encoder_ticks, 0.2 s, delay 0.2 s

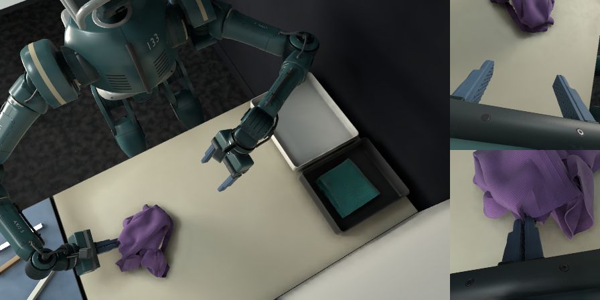R joints 45 64 -55 83 -62 73 -78, 458 -295 793, 0 70 -71, 99 -10 -9, 3. L joints 86 40 -75 100 107 -72 -30, 465 52 979, 0 -58 -82, -100 -2 1, 82. Torso joints 318. Base. Camera 747 -44 1807, -36 17 -92, 47 88 -2
2560,2771,1420,2992,1339,2879,1159,3,3030,2506,1195,3187,3268,1226,1710,82,318,0,0,2048

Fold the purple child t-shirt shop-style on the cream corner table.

2625,2798,1447,3061,1346,2928,1260,0,3030,2506,1195,3187,3267,1226,1710,82,318,0,0,2048
